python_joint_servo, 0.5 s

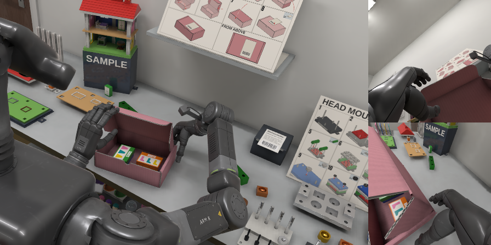R joints 67 22 -42 65 76 -82 -5, 590 -95 65, -36 22 -90, 74 66 -14, 96, tips 15 -10 124, 21 101 126, 4 103 126, -13 104 121, -28 102 104. L joints 21 26 -55 119 -97 -54 100, 471 58 187, 99 -12 -1, -1 -1 -100, 64, tips 15 -11 124, 21 -91 124, 4 -90 124, -13 -91 120, -28 -84 109. Torso joints 223. Base. Camera -232 -383 793, 78 25 -58, 39 -91 13
right.servo_j([1.164, 0.376, -0.736, 1.136, 1.319, -1.425, -0.079])
right.gripper.move(0.096)
right.move_thumb(0.015, -0.010, 0.124)
right.move_index(0.021, 0.101, 0.126)
right.move_middle(0.004, 0.103, 0.126)
right.move_ring(-0.013, 0.104, 0.121)
right.move_little(-0.028, 0.102, 0.104)
left.servo_j([0.367, 0.461, -0.960, 2.080, -1.694, -0.943, 1.747])
left.gripper.move(0.064)
left.move_thumb(0.015, -0.011, 0.124)
left.move_index(0.021, -0.091, 0.124)
left.move_middle(0.004, -0.090, 0.124)
left.move_ring(-0.013, -0.091, 0.120)
left.move_little(-0.028, -0.084, 0.109)
torso.move(0.223)
base.move(0.000, 0.000, 0.000)

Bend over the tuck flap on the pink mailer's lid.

right.servo_j([1.164, 0.375, -0.736, 1.132, 1.319, -1.423, -0.083])
right.move_thumb(0.015, -0.009, 0.124)
right.move_index(0.022, 0.103, 0.125)
right.move_middle(0.004, 0.103, 0.125)
right.move_ring(-0.012, 0.104, 0.121)
left.servo_j([0.562, 0.192, -0.799, 2.342, -0.588, -1.291, 0.814])
left.gripper.move(0.058)
left.move_thumb(0.015, -0.010, 0.124)
left.move_index(0.021, -0.084, 0.125)
left.move_middle(0.004, -0.084, 0.125)
left.move_ring(-0.013, -0.084, 0.121)
left.move_little(-0.028, -0.086, 0.109)
